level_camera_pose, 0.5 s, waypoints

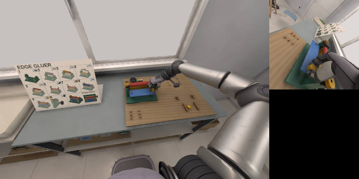R 124 449 393, -2 100 -2, -99 -1 12, 10, tips 13 30 103, 20 54 105, 3 52 104, -9 36 47. Base. Head -8 49. Camera 1329, 0 75 66, 100 0 0
R531612348498600498401499512010t500500500i500500500m500500500r500500500 B500500500 E500500

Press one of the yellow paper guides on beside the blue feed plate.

R531611349499600499401499513000t502519493i499489496m502491496
